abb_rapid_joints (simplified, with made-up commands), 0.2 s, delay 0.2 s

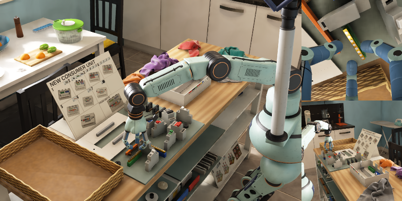R joints -56 63 40 -6 73 -65, 386 573 90, 1 0 -100, -52 85 0, 32, tips 0 -24 147, 21 12 147, -21 12 147. Torso joints 301. Base. Camera -359 1491 1074, 50 -68 -54, -81 -59 0
MoveAbsJ [-55.5,63.0,40.3,-5.5,73.3,-64.5], v10, fine, tool0;
g_MoveTo 32.1;
Set_thumb [0.0,-24.1,146.6];
Set_index [20.6,12.2,146.5];
Set_middle [-20.8,12.1,146.6];
Set_torso [301.2];
Set_base [0.0,0.0,0.0];

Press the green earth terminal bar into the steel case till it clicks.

MoveAbsJ [-55.1,65.1,40.0,-5.2,70.7,-64.9], v150, fine, tool0;
g_MoveTo 32.4;
Set_index [21.3,12.1,146.5];
Set_middle [-21.0,12.1,146.6];
Set_base [0.0,0.1,0.0];
